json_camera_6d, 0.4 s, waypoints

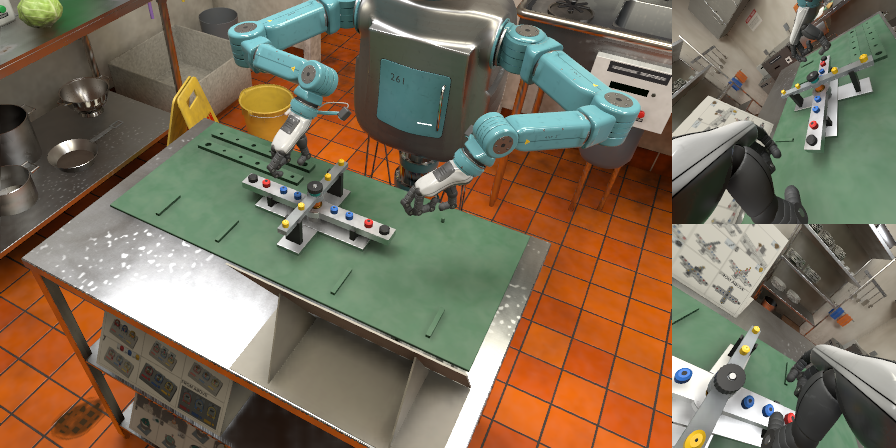R -106 -122 1345, -1 72 69, -72 48 -50, 30, tips 15 16 107, 16 77 108, 6 45 69. L 197 -22 1228, -1 72 70, 96 -18 20, 28, tips 16 -17 107, 16 -77 107, 6 -43 74. Base. Camera 978, 1 -72 -70
{"right": {"position": [-0.106, -0.122, 1.345], "rotation": [0.692, 0.507, -0.514, -0.722, 0.475, -0.503], "gripper": 0.030, "thumb": [0.015, 0.016, 0.107], "index": [0.016, 0.077, 0.108], "middle": [0.006, 0.045, 0.069]}, "left": {"position": [0.197, -0.022, 1.228], "rotation": [-0.269, -0.674, 0.688, 0.963, -0.178, 0.202], "gripper": 0.028, "thumb": [0.016, -0.017, 0.107], "index": [0.016, -0.077, 0.107], "middle": [0.006, -0.043, 0.074]}, "base": [0.000, 0.000, 0.000]}

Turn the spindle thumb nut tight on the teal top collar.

{"right": {"position": [-0.168, -0.158, 1.367], "rotation": [0.942, 0.242, -0.233, -0.336, 0.655, -0.677], "gripper": 0.029, "thumb": [0.016, 0.017, 0.106], "index": [0.017, 0.078, 0.108], "middle": [0.006, 0.044, 0.074]}, "left": {"position": [0.197, -0.021, 1.228], "rotation": [-0.269, -0.674, 0.688, 0.963, -0.179, 0.201], "gripper": 0.028, "thumb": [0.016, -0.017, 0.107], "index": [0.016, -0.077, 0.107], "middle": [0.006, -0.043, 0.074]}, "base": [0.000, 0.000, 0.000]}
